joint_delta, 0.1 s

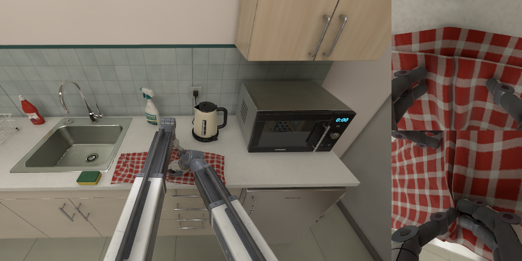R joints -30 83 125 26 -55 101, 577 232 26, 23 55 -80, 23 -83 -50, 0, tips 0 -8 144, 12 8 145, -12 9 145. L joints 7 87 212 -2 -83 93, 695 262 17, 7 4 -100, 18 -98 -3, 76, tips 0 47 145, 12 -46 146, -12 -46 146. Torso joints 691. Camera 45 15 763, 76 13 -63, 16 -99 0

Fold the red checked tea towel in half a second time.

Rt500516492i500487494m500487495 L500497500501502500482t500488500i500511500m500511499
